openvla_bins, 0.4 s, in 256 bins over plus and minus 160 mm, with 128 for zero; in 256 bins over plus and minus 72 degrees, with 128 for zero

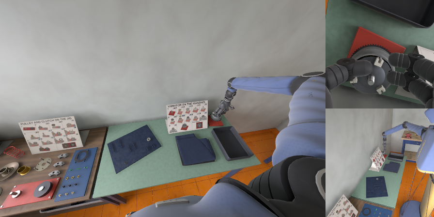R 580 65 1097, -1 76 65, -91 26 -32, 21, tips 0 -22 159, 15 22 161, -15 21 160. Base. Camera 1734, -1 -72 -69

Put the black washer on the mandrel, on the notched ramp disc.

107 147 89 129 127 127 54 128 123 128 128 132 128 128 132 128 128 128 128
